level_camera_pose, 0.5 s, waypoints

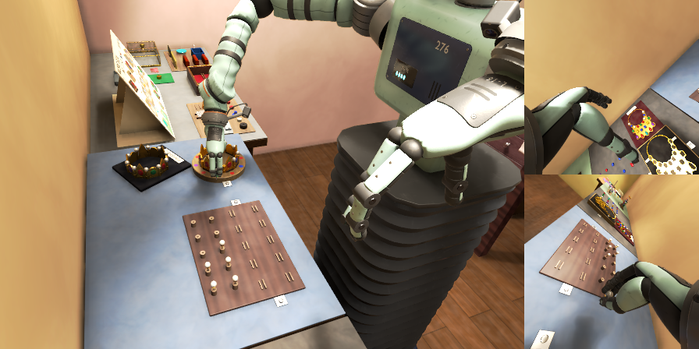R -83 553 729, -2 100 -3, -3 -3 -100, 4, tips 12 30 104, 20 47 105, 5 47 105. L 128 190 215, 0 100 0, 94 0 35, 81, tips 13 10 103, 18 -89 104, 3 -90 105. Base. Camera 651, 3 61 79, 100 -6 0
R479638432498600497497497400004t500500500i500500500m500500500 L532548304500600500594500535081t500500500i500500500m500500500 B500500500

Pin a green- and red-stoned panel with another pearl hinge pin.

R481641457499600494521494402002m499500500 L532547305500600500594500535081
